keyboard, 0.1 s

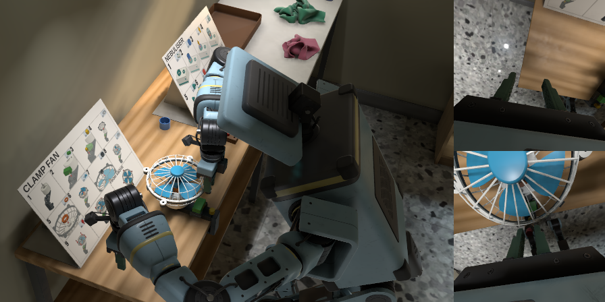R 39 1160 1090, 0 100 0, 33 0 94, 20. L -165 1151 816, -1 100 0, 34 0 94, 53. Base. Camera 1303, 5 68 73, 100 -8 0

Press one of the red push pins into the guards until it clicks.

R> r1 z6
